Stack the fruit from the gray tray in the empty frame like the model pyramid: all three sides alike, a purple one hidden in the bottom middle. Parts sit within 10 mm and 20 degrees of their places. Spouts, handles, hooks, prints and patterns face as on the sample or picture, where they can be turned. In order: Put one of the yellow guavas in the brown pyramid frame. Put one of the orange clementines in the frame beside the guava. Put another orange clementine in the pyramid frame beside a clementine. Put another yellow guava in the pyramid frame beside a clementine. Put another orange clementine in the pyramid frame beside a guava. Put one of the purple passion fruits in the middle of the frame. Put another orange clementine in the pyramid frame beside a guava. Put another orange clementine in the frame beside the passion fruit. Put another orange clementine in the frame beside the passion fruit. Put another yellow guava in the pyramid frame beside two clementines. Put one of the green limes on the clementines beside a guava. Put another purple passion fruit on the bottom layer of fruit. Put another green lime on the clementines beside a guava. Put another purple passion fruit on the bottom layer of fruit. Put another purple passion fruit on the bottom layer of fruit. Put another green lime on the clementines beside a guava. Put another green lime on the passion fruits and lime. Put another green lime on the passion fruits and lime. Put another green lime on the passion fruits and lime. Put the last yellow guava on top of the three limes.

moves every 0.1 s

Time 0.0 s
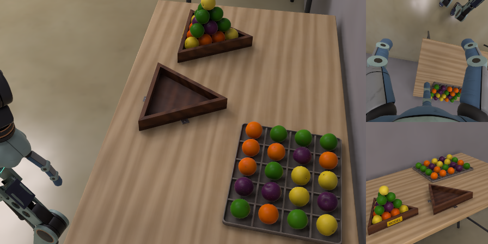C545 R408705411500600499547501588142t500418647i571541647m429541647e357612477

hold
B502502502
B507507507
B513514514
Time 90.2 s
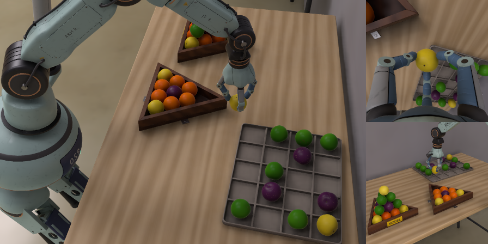C545 R538749527506600505591497458046t500469646i527515646m473515646e463639510

R461498542499484510500
R461499542498485510500
R462501540498486509500
R467506535499490506500
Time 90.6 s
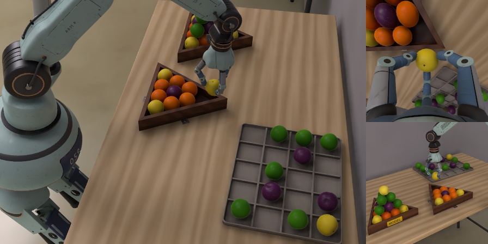C545 R521749545492600502597508478046t500469646i527515646m473515646e459637519

R473510529500494504500
R483514518501497503500
R492515508
R498510502
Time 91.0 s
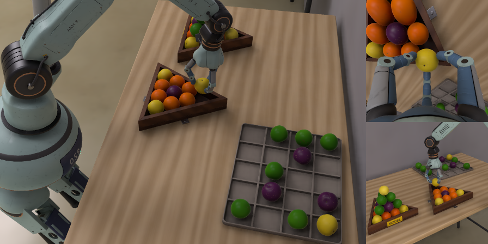C545 R515755552489599502598511482046t500469646i527515646m473515646e459638523

R500503500500500500500
hold
hold
hold
R500506500
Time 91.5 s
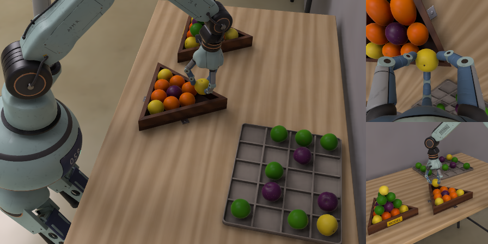C545 R515755552489599502598511482046t500469646i527515646m473515646e459638523

R500512500
R501515500
R501515500
R500512500
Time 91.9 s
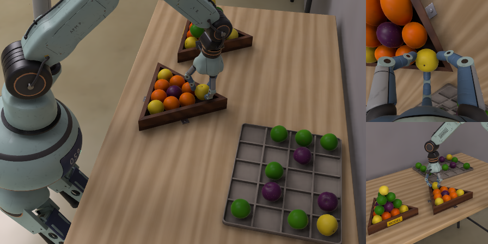C545 R515762552489599502598511482046t500469646i527515646m473515646e462641524

R500508500t500505498i493496497m506496498
R500505500t500502499i498499499m502499499
Rt500499500i501501500m499501500
R500501500t500497500i503502500m497502500
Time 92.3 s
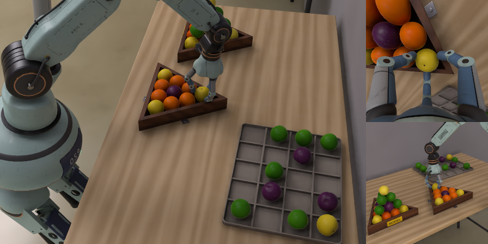C545 R515764552489599502598511482049t500468646i528516646m472516646e463643525

Rt500497500
hold
Rt500498501i502501501m498501501
R500498500
R501491499
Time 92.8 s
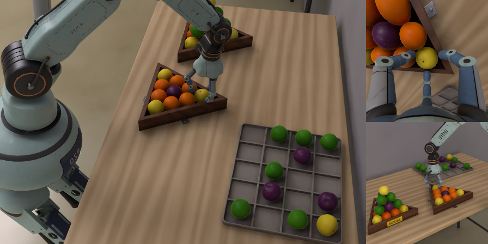C545 R515764552489599502598511482056t500464647i531518647m469518646e463642525

R502483496t500499500i500501500
R505478483500503499500
R508477469500507499500
R509483457499512499500
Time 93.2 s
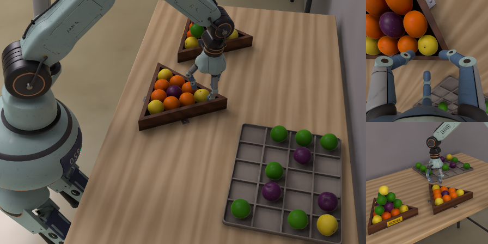C545 R517755545490599503597510477057t500463647i531518647m469518647e460637520

R509491452499516499500
R509496450498518499500
R510499449498518499500
R510500450498518499500
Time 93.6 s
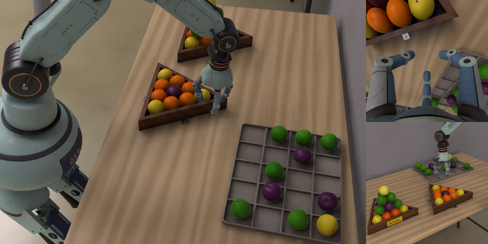C545 R521752523493600504588508453057t500463647i531519647m469518647e458635510

R510500449498519499500
R510499449498519499500
R510500450498518499500
R509500450498518498500
